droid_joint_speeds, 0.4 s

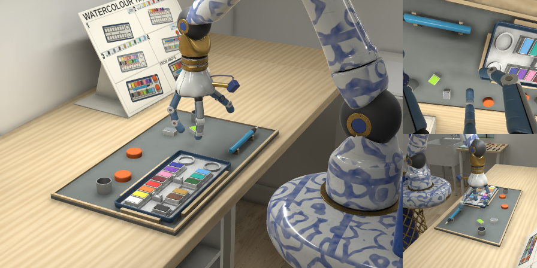R joints 9 23 -5 110 3 48 -84, 475 -94 68, -1 0 -100, 36 93 0, 100, tips 0 -112 126, 24 14 147, -30 17 147. Torso joints 528. Base. Camera -178 1164 716, 41 -81 -42, -89 -45 0

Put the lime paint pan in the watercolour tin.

[0.28, 0.33, -0.11, -0.52, 0.08, 0.20, -0.03, 0.30, 0.000, 0.000, 0.000, 0.000, 0.000, 0.000, 0.000, 0.000, 0.000, 0.000, 0.000, 0.000, 0.000]
